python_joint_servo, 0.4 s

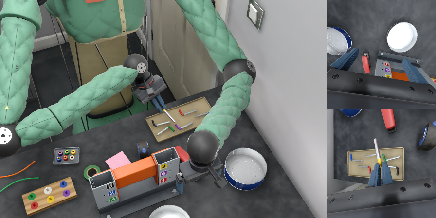R joints 67 29 -97 136 -148 83 -81, 493 78 921, 42 31 -85, 24 -94 -23, 7. L joints 60 15 -47 83 53 -116 48, 882 36 1048, 0 0 -100, 0 -100 0, 110. Torso joints 752. Camera 1393 -291 2230, -55 23 -80, 39 92 0
right.servo_j([1.161, 0.503, -1.701, 2.375, -2.587, 1.441, -1.417])
right.gripper.move(0.007)
left.servo_j([1.056, 0.264, -0.818, 1.456, 0.929, -2.025, 0.840])
left.gripper.move(0.110)
torso.move(0.752)

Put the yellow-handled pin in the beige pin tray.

right.servo_j([1.108, 0.480, -1.699, 2.363, -2.507, 1.291, -1.469])
right.gripper.move(0.000)
